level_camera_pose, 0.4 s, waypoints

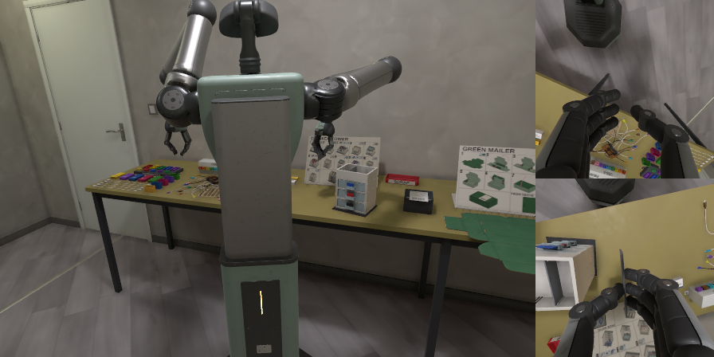R 245 395 1519, -10 99 7, -86 -12 49, 0, tips 0 -8 144, 23 7 146, 0 6 146, -23 6 146. L -397 324 1366, -1 100 0, -100 -1 -4, 15, tips 0 17 144, 23 -15 146, 0 -16 146, -23 -15 146. Base. Camera 659, -1 32 95, 100 4 0
R561599630490599507414488549000t500500500i500500500m500500500r500500500 L401581591499600500400499496015t500500500i500500500m500500500r500500500 B500500500

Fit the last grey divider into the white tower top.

Rt500524486i500487494m500487493r500486493 L400581591499600501400499496016t500501500r500499500 B455428443
